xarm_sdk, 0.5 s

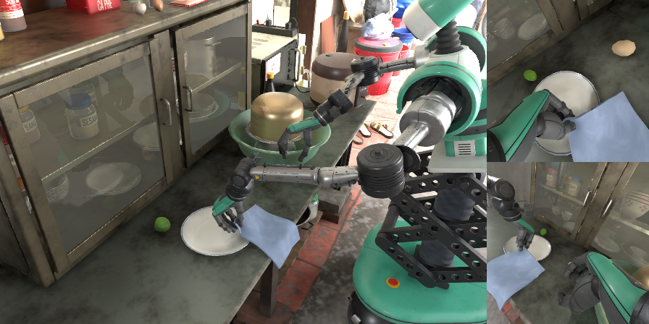R 460 263 164, 1 36 -93, 94 31 13, 34, tips 15 22 124, 21 72 125, 4 72 125, -13 72 122, -27 74 109. L 522 511 50, -29 -14 -94, -95 -6 30, 0, tips 15 -39 125, 23 -54 126, 3 -48 125, -12 -47 122, -27 -49 109. Camera 68 1288 841, 41 -73 -54, -87 -49 0
right.set_servo_cartesian([460.1, 262.7, 163.7, 172.0, -19.4, 111.0])
right.set_gripper_position(305)
right.move_thumb(14.9, 22.1, 124.2)
right.move_index(20.9, 71.7, 125.3)
right.move_middle(3.9, 71.5, 125.4)
right.move_ring(-12.7, 72.3, 121.9)
right.move_little(-27.5, 73.5, 109.0)
left.set_servo_cartesian([522.2, 511.4, 49.8, 162.1, -6.9, -84.1])
left.set_gripper_position(0)
left.move_thumb(15.5, -39.3, 125.2)
left.move_index(22.5, -53.6, 126.4)
left.move_middle(3.4, -47.7, 124.7)
left.move_ring(-12.4, -46.7, 121.9)
left.move_little(-27.2, -48.7, 109.3)

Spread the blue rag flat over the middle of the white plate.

right.set_servo_cartesian([434.6, 187.8, 240.2, 174.6, -14.0, 108.4])
right.set_gripper_position(306)
right.move_thumb(14.9, 22.2, 124.2)
right.move_index(20.9, 72.2, 125.5)
right.move_middle(3.9, 71.7, 125.4)
right.move_little(-27.7, 73.3, 109.0)
left.set_servo_cartesian([575.8, 548.7, 49.1, 164.5, -3.1, -80.2])
left.move_thumb(16.7, -57.1, 118.7)
left.move_index(20.1, -41.5, 122.0)
left.move_middle(4.0, -44.7, 123.4)
left.move_ring(-12.4, -47.4, 121.9)
left.move_little(-27.1, -49.4, 109.3)
